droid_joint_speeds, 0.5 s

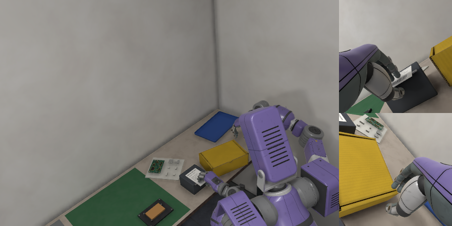R joints 117 44 -71 68 95 -68 -23, 661 -220 138, 0 1 -100, 72 70 0, 34, tips 15 22 124, 21 72 126, 4 71 126, -13 72 122. L joints 49 20 -49 131 -48 -87 56, 514 99 79, 68 20 -70, -67 -20 -71, 22, tips 15 -28 124, 21 -65 125, 4 -66 125, -12 -65 122. Torso joints 345. Base. Camera -547 608 1291, 79 -28 -55, -41 -90 -13

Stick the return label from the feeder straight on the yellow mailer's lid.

[0.00, -0.01, 0.00, -0.02, 0.00, 0.00, -0.01, 0.65, 0.000, 0.000, 0.000, 0.000, 0.000, 0.000, 0.000, 0.000, 0.000, 0.000, 0.000, 0.000, 0.00, 0.00, 0.00, -0.01, 0.01, 0.00, 0.00, 0.89, 0.000, -0.005, 0.000, -0.001, 0.005, 0.000, 0.000, 0.006, 0.000, 0.000, 0.003, 0.000, 0.000, 0.000, 0.000, 0.000]
